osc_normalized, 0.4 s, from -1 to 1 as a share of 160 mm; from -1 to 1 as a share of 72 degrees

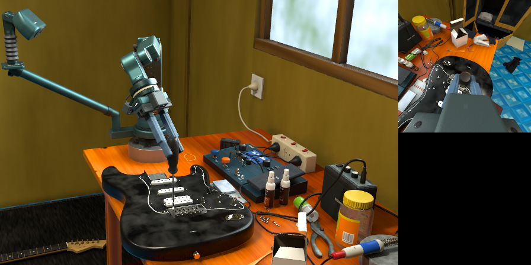R 457 -97 923, 62 23 -75, 34 -94 -1, 23. Camera 1474 -485 1359, -86 38 -34, 40 92 3

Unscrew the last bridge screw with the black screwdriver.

[0.026, 0.007, 0.057, -0.001, -0.001, -0.204, 1.00]
